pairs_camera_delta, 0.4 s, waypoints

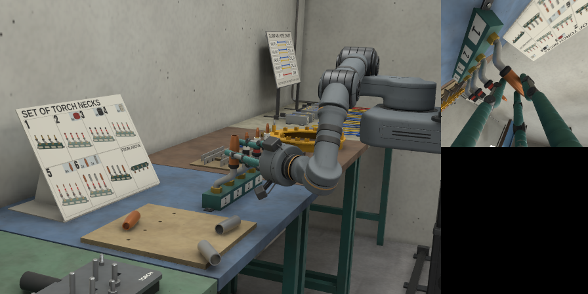R 45 13 1538, -62 -17 77, -79 12 -60, 38. Base. Camera 475, 3 -98 -21

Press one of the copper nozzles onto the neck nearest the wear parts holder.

position x=+1 y=+0 z=-1 rotation rx=+0.0 ry=-0.1 rz=+0.2 grip=+17 | base forward=+0 left=+0 turn_left=+0.0
